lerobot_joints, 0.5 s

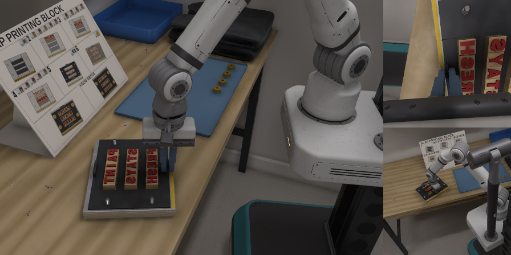R joints -36 32 108 -1 40 117, 478 299 40, 1 0 -100, 99 16 1, 7. Torso joints 434. Camera 397 988 655, 4 -81 -59, -100 -8 5
{"j1.pos": -35.8, "j2.pos": 32.2, "j3.pos": 107.8, "j4.pos": -0.5, "j5.pos": 39.6, "j6.pos": 117.1, "grip.pos": 6, "t1.pos": 434.0}

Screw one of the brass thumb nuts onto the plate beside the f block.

{"j1.pos": -35.7, "j2.pos": 31.1, "j3.pos": 107.9, "j4.pos": -0.6, "j5.pos": 40.4, "j6.pos": 116.9, "grip.pos": 13, "t1.pos": 434.0}
